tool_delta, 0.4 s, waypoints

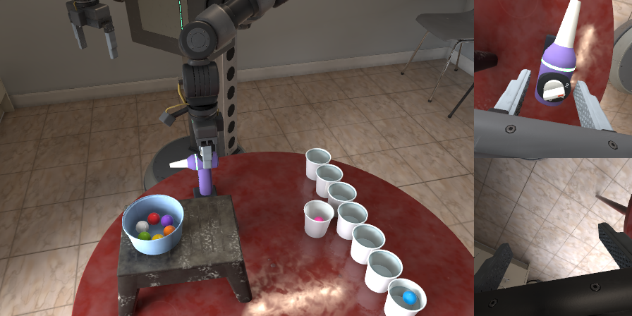R -381 436 987, 0 100 0, 85 0 -52, 110. L -78 597 724, 0 100 0, -21 0 98, 56. Camera 734, 0 64 77, 100 0 0

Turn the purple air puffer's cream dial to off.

R500499500 L500501476500499449476
